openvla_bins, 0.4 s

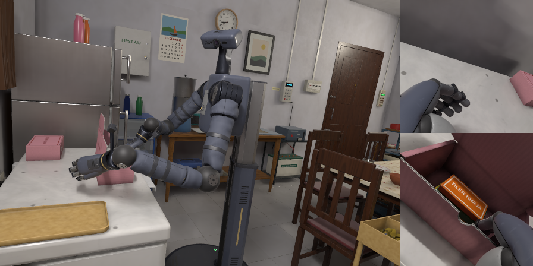R -328 158 1193, -9 98 20, -83 3 -55, 48, tips 15 15 124, 21 77 125, 4 79 125, -13 79 122, -27 81 109. L -405 115 936, -37 21 91, 90 -15 40, 63, tips 15 -9 125, 21 -87 126, 4 -87 126, -12 -87 122, -27 -89 109. Base. Camera 1281, 10 -98 -19

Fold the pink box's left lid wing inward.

128 128 128 128 128 128 148 128 128 128 128 129 128 128 128 128 128 128 128 128 128 128 141 128 141 128 128 128 175 128 128 128 128 128 128 128 128 128 128 128 128 128 128 128 128 128 128
